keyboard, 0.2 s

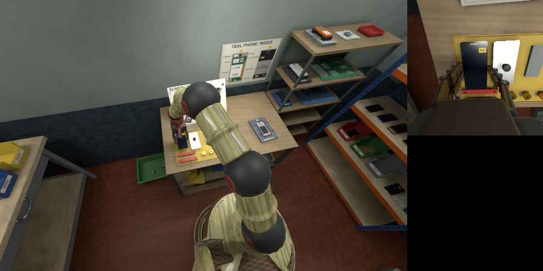R -150 904 542, 0 100 0, 97 0 23, 65. Base. Camera 965, 0 84 53, 100 0 0

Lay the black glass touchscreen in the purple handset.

> d31 r21 w5 x6
